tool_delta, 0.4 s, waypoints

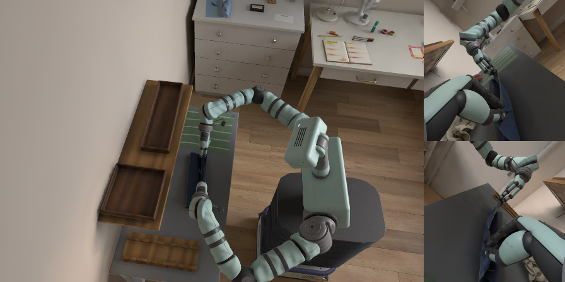R 12 1256 762, -2 98 -18, -22 -18 -96, 0, tips 13 35 103, 17 47 104, 3 47 104. L 7 1229 556, 1 98 21, 6 21 -98, 0, tips 12 -30 105, 18 -41 105, 4 -41 105. Base. Camera 2111, 3 83 55, 100 -4 0

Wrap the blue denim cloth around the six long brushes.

R475502499488506499500t501508497i500493498m500497499 L456493505513507504500t502483494i499507497m499504498 B500500500
